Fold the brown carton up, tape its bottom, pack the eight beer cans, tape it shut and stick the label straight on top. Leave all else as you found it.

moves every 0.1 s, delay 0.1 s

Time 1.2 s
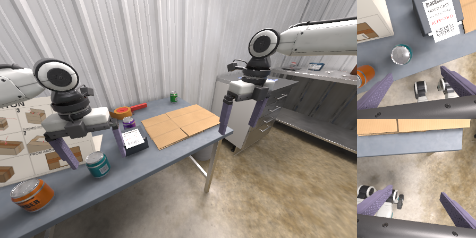C532 R553568337500600500594500534128e605498283 L434581312500600500594500533128e389525253 E481532

hold
R500498500 L500498500
R500494500e500494500 L500494500e500494500
R500488500e500488500 L500488500e500488500
R500483500e500483500 L500483500e500483500
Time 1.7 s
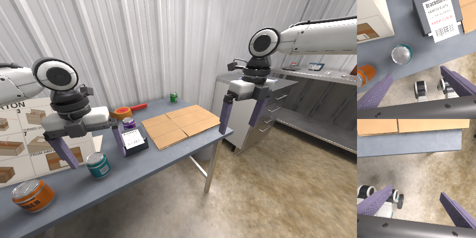C532 R553567337500600500594500534128e605498283 L434581312500600500594500533128e389525253 E481532

R500479500e500480500 L500479500e500480500
R500474500e499477499 L500474500e501477500
R500476500e499478499 L500476500e501478500
R500480500e500480500 L500480500e500480500
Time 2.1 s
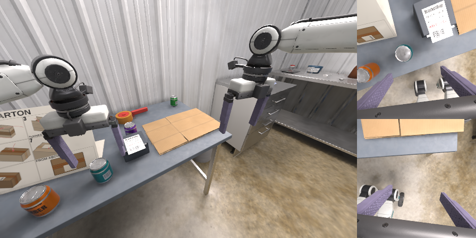C532 R553566337500600500594500534128e605498283 L434579313500600500594500533128e390525253 E481532

R500481500e500480501 L500481500e500480500
R500480500e500480500 L500480500e500480500
R500481500e500481500 L500481500e500481500
R500482500e500481500 L500482500e500481500
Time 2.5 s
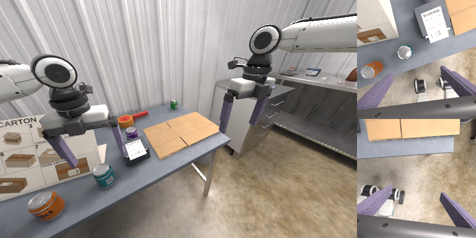C532 R553566337500600500594500534128e605497283 L434580313500600500594500533128e390524253 E481532

R500481500e500480500 L500481500e500481500
R500479500e500480500 L500479500e500480500
R500480500e500480500 L500481500e500480500
R500481500e500481501 L500481500e500480500
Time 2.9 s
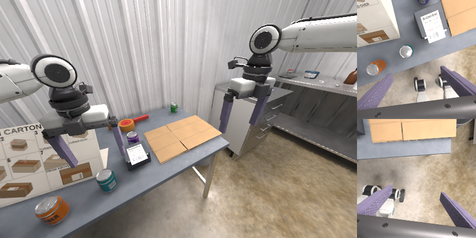C532 R553566337500600500594500534128e605497283 L434580313500600500594500533128e390524253 E481532

R500480500e500480500 L500480500e500480500
R500481500e500480500 L500480500e500480500
R500480500e500480500 L500480500e500480500
R500481500e500480500 L500481500e500481500
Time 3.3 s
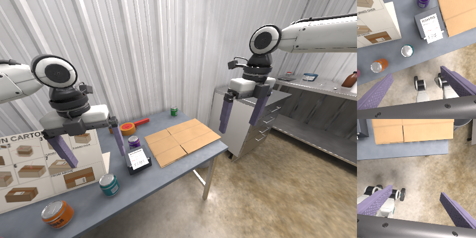C532 R553566337500600500594500534128e605498283 L434580313500600500594500533128e390525253 E481532

R500481500e500480500 L500481500e500481500
R500483500e500481501 L500484500e499482500
R500488500e501484501 L500488500e499484500
R500495500
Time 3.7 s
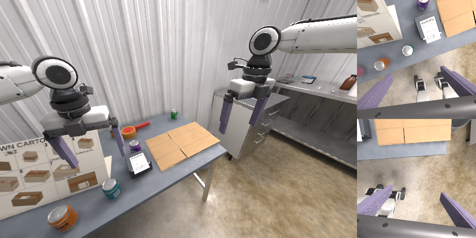C532 R553568337500600500594500534128e605498283 L434581313500600500594500533128e389525253 E481532

L500499500
hold
hold
hold
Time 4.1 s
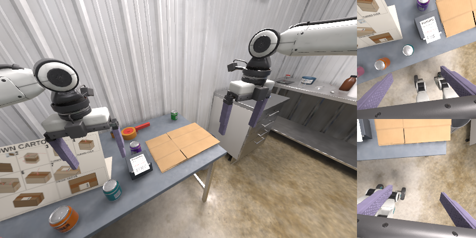C532 R553568337500600500594500534128e605498283 L434581312500600500594500533128e389525253 E481532

hold
E511503
E537511
E571522
E601531
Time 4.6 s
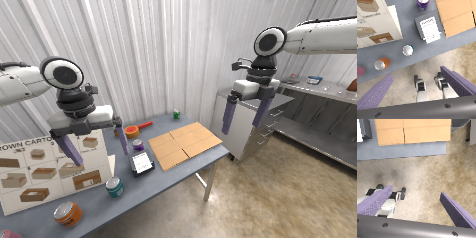C535 R567567330500600500598500521128e611497269 L446580320500600500598500521128e394524267 E488534

E620537
E622537
E608533
E578523
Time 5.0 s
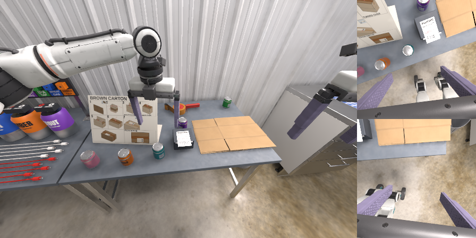C542 R605563291500600500597500477128e619493217 L493577335500600500597500476128e422520310 E514542

hold
hold
hold
hold
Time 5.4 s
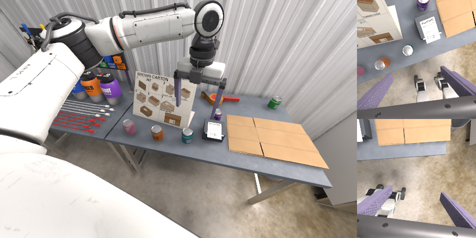C546 R616562268500600500590500457128e615492193 L515576334500600500590500457128e441519324 E526546

hold
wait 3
R502499500
R505497498501500500500
R509496496503500500500
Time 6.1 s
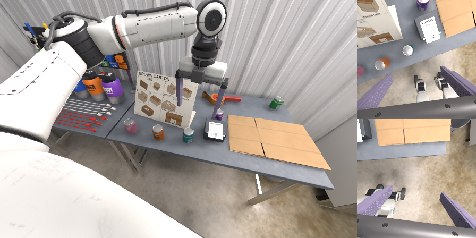C546 R617561267500600500590500457128e615492192 L515576334500600500590500457128e441519324 E526546

R513495494504500501500
R516494493505500501500e502506483
R518494491506499501500e502508480
R519494490507498501500e503513477
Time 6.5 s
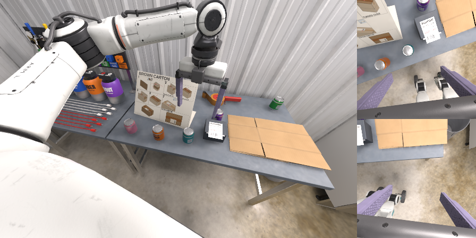C546 R625559264498600510591506458128e616496184 L515576334500600500590500457128e441519324 E526546

R521495488507498501500e504517476
R522496488508498502500e505520476
R522499488509497502500e505525476
R520502489510495502500e505529477
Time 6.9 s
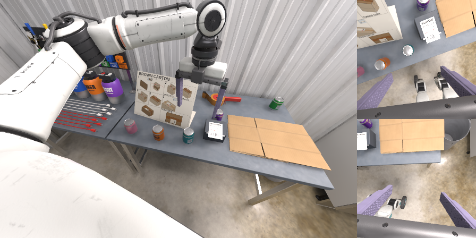C546 R633558259495598521592513462128e618506174 L515576334500600500590500457128e441519325 E526546

R517505491511494503500e505533480
R515508495511492503500e506536485
R512511500511490502500e506541489
R507513506512489502500e507541497
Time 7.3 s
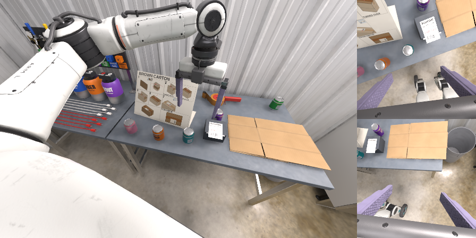C546 R640561257487592537595522477128e621522167 L515576334500600500590500457128e441519325 E526546

R502514513513487502500e508542503 L500500500
R496514520513484501500e508543509
R490513528513482500500e507542518
R485510535514481499500e507540527
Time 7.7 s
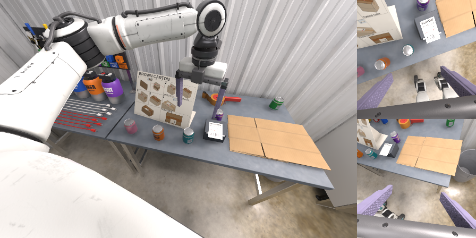C546 R638567266475583550596527505128e624541171 L515576334500600500590500457128e441519325 E526546

R479506542514479498500e506536534
R468512545510478500500e505530542
R451538534498481508500e502526541
R438566514484487518500e498525532
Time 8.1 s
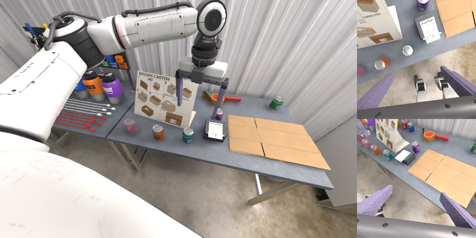C546 R620580283452576544586533538128e626555188 L515576334500600500590500457128e441519324 E526546

R438574502478491518500e495526528
R453564512484489508500e493524538
R470550530494485496500e492517549
R479538541501482488500e490509554
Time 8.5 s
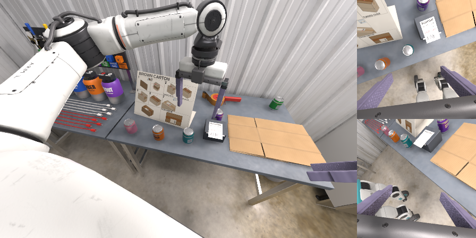C546 R601606292441579518576546546128e623565205 L515576334500600500590500457128e441519324 E526546

R483530541503481485500e488503553
R485523539503480484500e486497551
R487518537503481482500e485493548
R490513534503482482500e485490542
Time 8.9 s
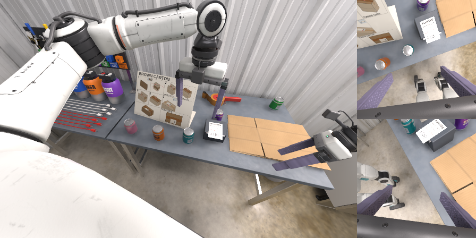C546 R594616308458591505567527570128e616564228 L515576334500600500590500457128e441519324 E526546

R493508531502483482500e484487539
R495503528502484483500
R497500525502485484500
R500498522501487485500
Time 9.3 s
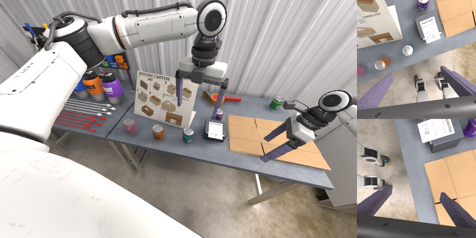C546 R593617319478598500554512583128e609559243 L515576334500600500590500457128e441519324 E526546

R501495520501489486500
R501494516501491488500
R501495513501493491500
R502495510501495493500
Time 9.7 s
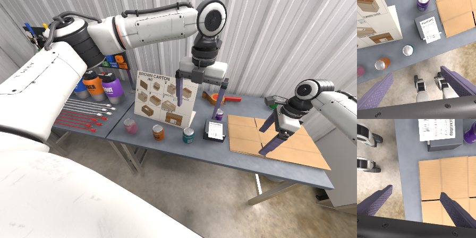C546 R593615326496600499543502590128e603554252 L515576334500600500590500457128e441519325 E526546

R501497506501496495500
hold
hold
R500497500500500500460 L497500503500503500460
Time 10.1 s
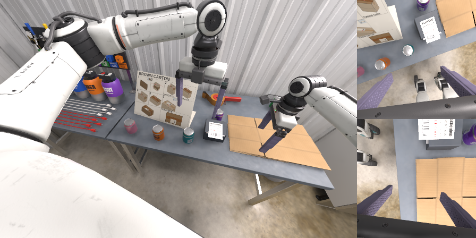C546 R593614328500600500540500592128e602553253 L515576334500600500590500457128e441519325 E526546

R500481500500500500460e502488502 L484500517500517500460
R499466500500500500460e503481502 L469500533500532500460
R499473500 L461500541500538500500
L460500542500540500460
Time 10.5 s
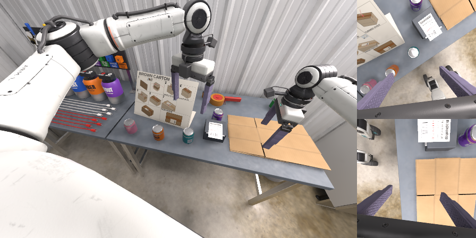C546 R593604328501600500540499592098e603548254 L502576348501600499561499421089e433522325 E526546

R501500500499500501471 L461500542500541500480
L461500542501540501500
R499500500500500500500 L461500542501540501500e487500497
L462501541501541500500
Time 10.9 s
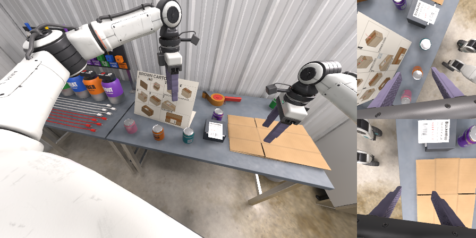C546 R593604328500600500539500592080e602548254 L487576364500600499512499401080e426524324 E526546

L463506541501540500500
L465517538501537501500
L477537525501524501500
L490551511501511500500
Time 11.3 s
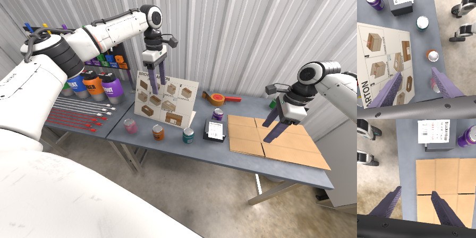C546 R593604327500600500540500592080e602548254 L472587379500600499462499408080e424528324 E526546

L498537503e495513500
L501513501
hold
L501499499
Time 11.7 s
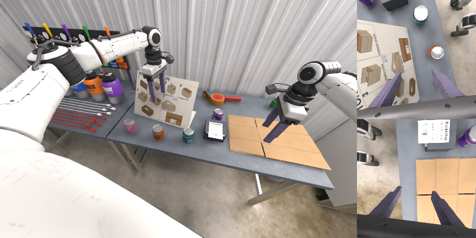C546 R593604327500600500540500592080e602548254 L472593380500600500461500408080e422531324 E526546

L500500500
B500500496
B500500488
B500500478
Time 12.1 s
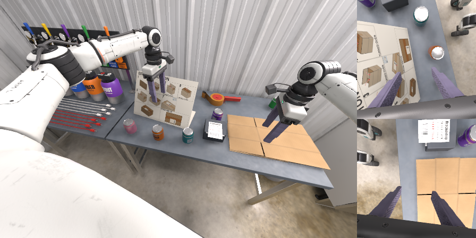C546 R593604327500600500540500592080e603548254 L472593380500600500461500408080e422531324 E526546

R502500499 B500500469
L502500500 B500500461
B500500454
B500500447
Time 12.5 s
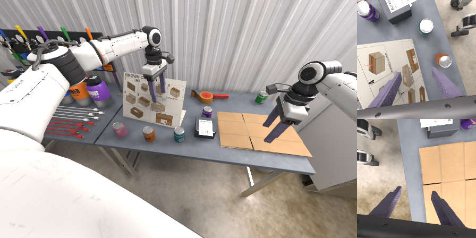C546 R593603327500600500540500592080e602548256 L472593380500600500461500408080e420531322 E526546

L501500500500501500500 B500500441
B500500435
R501500499 B500500429
R501500499500501500500 B500500425
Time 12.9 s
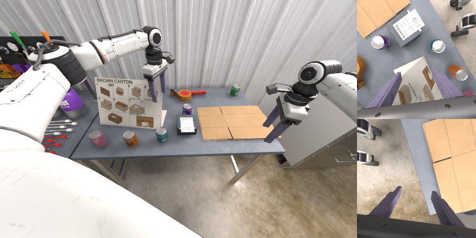C546 R594603327500600500540500592080e603548253 L472593380500600500460500408080e423531324 E526546

B500500422
B500500420
B500500419
B500500419
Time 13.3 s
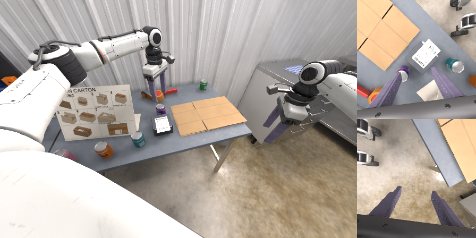C546 R594604327500600500540500591080e603548253 L472593380500600500460500408080e423531324 E526546

B500500419
B500500420
B500500423
B500500427
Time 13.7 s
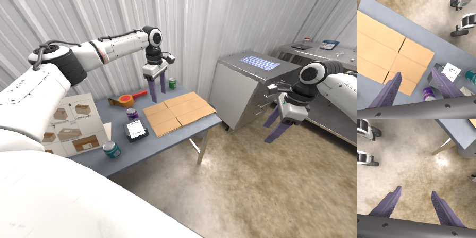C546 R594604327500600500540500591080e603548253 L472593380500600500460500408080e423531324 E526546

B500500432
B500500437
B500500443
B500500450
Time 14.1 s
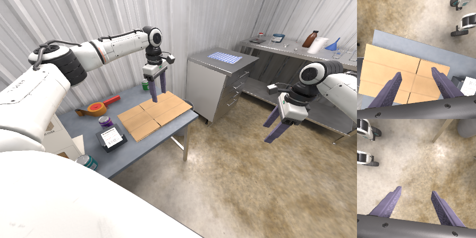C546 R594604327500600500540500592080e602548255 L472593380500600500460500408080e421531323 E526546

R499500500 B500500457
R499500501 L499500500 B500500465
B500500474
L499500500 B500500482
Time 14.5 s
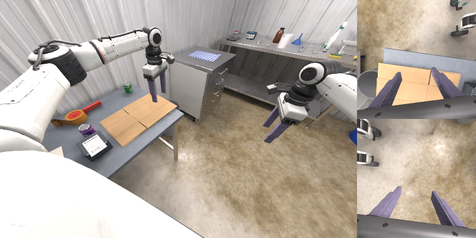C546 R593604327500600500540500591080e603548254 L472593380500600500460500408080e423531324 E526546

R498500501500499500500 L498500500500499500500 B500500491
B502500498
L499500500 B508500501
B517500500
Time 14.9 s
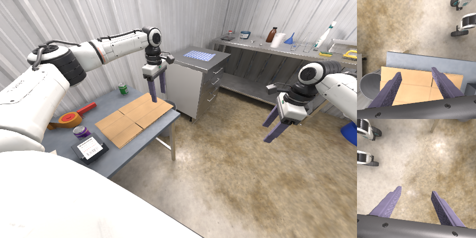C546 R593603328500600500540500592080e603548254 L472593380500600500461500408080e423531324 E526546

R501501501 B525500500
B533500500
B540500500
B547500500
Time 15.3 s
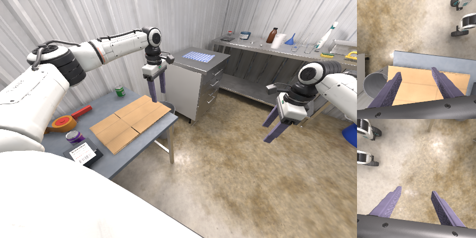C546 R593603328500600500540500592080e603548254 L472593380500600500461500408080e423531324 E526546

B553500500
B558500500
B562500500
B565500500
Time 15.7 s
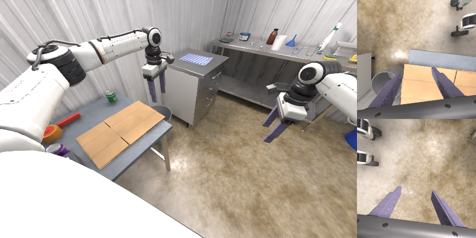C546 R593603328500600500540500592080e601548251 L472593380500600500461500408080e421531321 E526546

B568500500
B570500500
B570500500
B570500500
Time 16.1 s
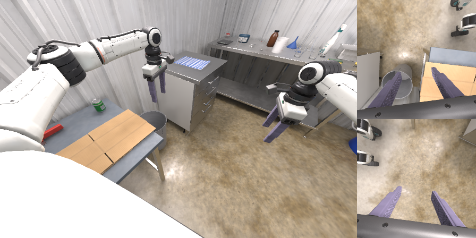C546 R593604327500600500540500592080e602548254 L472593380500600500461500408080e422531324 E526546

B569500500
B566500500
B563500501
B559500501
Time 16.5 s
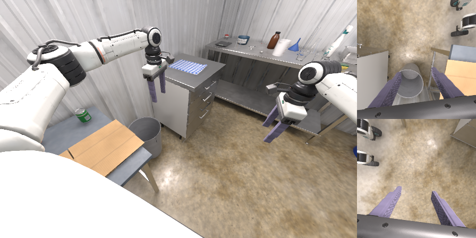C546 R593604327500600500540500592080e601548251 L472593380500600500461500408080e421531321 E526546

B554500500
B547500500
B541500500
B534500500
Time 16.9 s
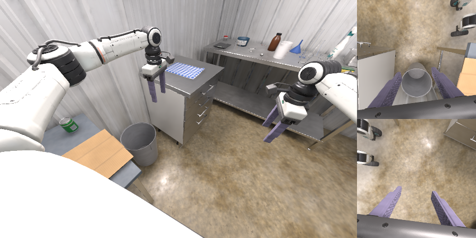C546 R593604327500600500540500592080e602548252 L472593380500600500461500408080e422531322 E526546

B527500500
B519500500
B511500500
B504500501
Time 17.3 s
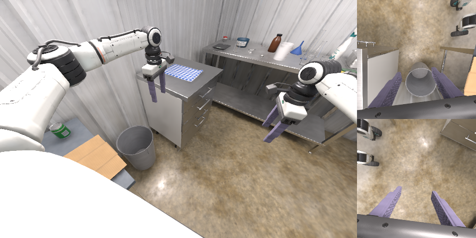C546 R593604327500600500540500592080e602548254 L472593380500600500461500408080e422531324 E526546

B500500506
B499500513
B500500521
L499500500 B500500529
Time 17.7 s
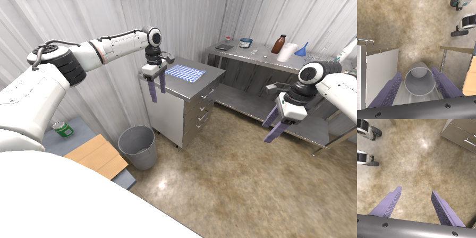C546 R593604328500600500540500592080e602548254 L472593380500600500461500408080e422531324 E526546

L499500500 B500500537
R499500500 B500500543
L499500500 B501500550
R499500501 B501500556
